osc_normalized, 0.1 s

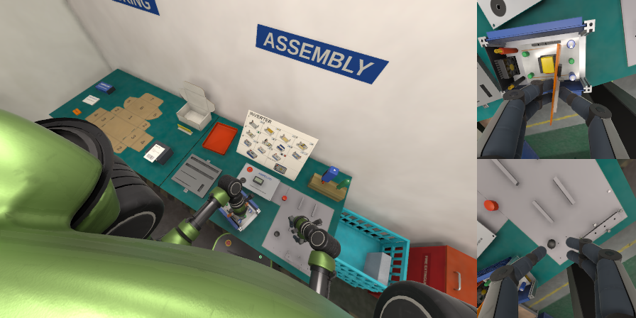R 282 -180 149, 1 0 -100, -73 -69 -1, 30, tips 0 -24 145, 12 23 146, -12 23 147. L 274 101 141, 5 7 -100, -61 -79 -8, 2, tips 0 9 144, 12 -10 146, -12 -10 146. Base. Camera 92 24 1016, 45 18 -87, 36 -93 0

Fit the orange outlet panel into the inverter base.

[0.000, 0.000, 0.000, 0.000, 0.000, 0.000, 0.51, 0.000, 0.000, 0.000, 0.000, 0.000, 0.000, 0.000, 0.000, 0.000, -0.017, -0.092, -0.017, -0.009, -0.008, 0.067, 1.00, 0.000, 0.000, 0.000, 0.000, 0.000, 0.000, 0.000, 0.000, 0.000, 0.000, 0.000, 0.000]
